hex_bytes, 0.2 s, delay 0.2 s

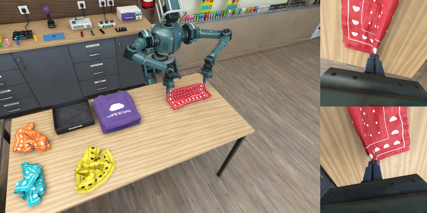R 121 1023 1162, 1 100 -5, 43 -5 -90, 2. L 441 1023 1311, 3 100 -5, -42 6 90, 3. Base. Camera 1102, 4 72 70, 100 -6 0

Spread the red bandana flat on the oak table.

80272088D7A2805801FFF7FD8DD88986D8107FFFFF800800800
